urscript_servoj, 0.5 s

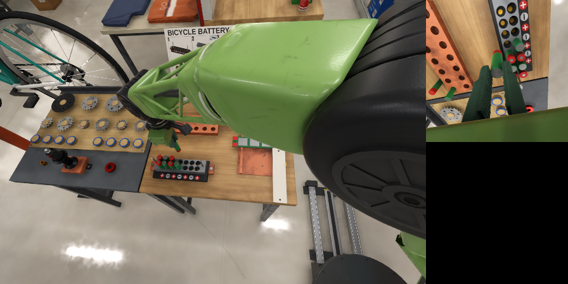R joints -10 43 81 0 56 -30, 961 151 149, 0 0 -100, -64 77 -1, 17. Torso joints 560. Camera 595 225 727, 41 -25 -88, -69 -71 -12
servoj([-0.1677, 0.7551, 1.4141, -0.0064, 0.9696, -0.5229])
rq_move(213)
set_torso([0.560])

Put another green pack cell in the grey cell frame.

servoj([-0.1922, 0.7828, 1.4727, -0.0023, 0.8863, -0.5011])
rq_move(230)
